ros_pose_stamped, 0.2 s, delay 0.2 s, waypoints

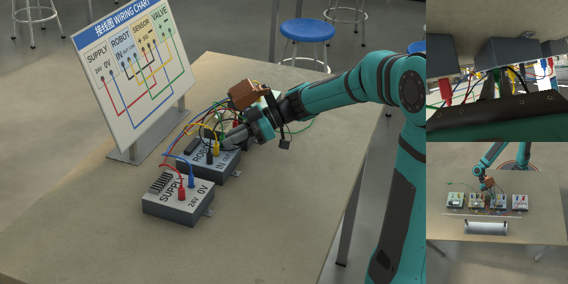R 548 -224 64, 72 56 -42, -61 79 0, 12. Camera 40 865 835, 38 -75 -54, -89 -45 1
pose: {position: {x: 0.5480, y: -0.2242, z: 0.0642}, orientation: {x: -0.273, y: 0.796, z: 0.175, w: 0.511}}
gripper: {position: 0.0118}

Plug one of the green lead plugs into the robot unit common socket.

pose: {position: {x: 0.5463, y: -0.2250, z: 0.0662}, orientation: {x: -0.273, y: 0.796, z: 0.175, w: 0.511}}
gripper: {position: 0.0218}
